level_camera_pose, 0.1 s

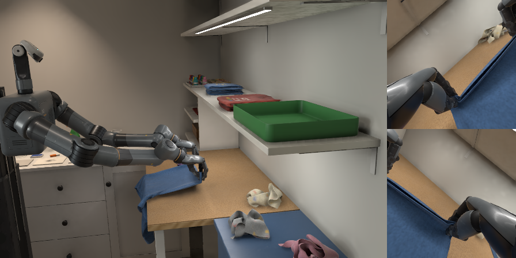R 11 561 1517, 29 95 9, 91 -31 27, 0, tips 15 39 124, 24 50 125, 6 50 126, -13 47 121. L -24 567 1755, 30 95 1, -95 30 0, 0, tips 16 -36 124, 24 -51 125, 6 -51 125, -13 -48 121. Base. Camera 1463, -1 22 98, 100 4 0
R503640629529595509591469527000t500500500i500500500m500500500r500500500 L494642689530595501405530500000t500500500i500500500m500500500r500500500 B500500500

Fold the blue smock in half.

Rt505534484i498481491m500488493 L494642689530595502405530500000t505466484i498521490m500511494 B512500500
